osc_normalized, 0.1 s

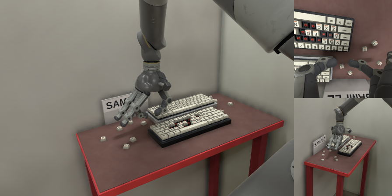R 644 -132 62, 1 9 -100, 15 98 9, 28, tips 0 -27 158, 30 125 157, 0 25 160, -30 122 159. Camera 44 319 443, 75 -55 -38, -61 -79 -8

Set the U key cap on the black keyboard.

[0.097, 0.090, -0.003, -0.008, 0.001, 0.018, 0.62, 0.000, 0.000, 0.000, 0.000, 0.000, 0.000, 0.000, 0.000, 0.000, 0.000, 0.000, 0.000]
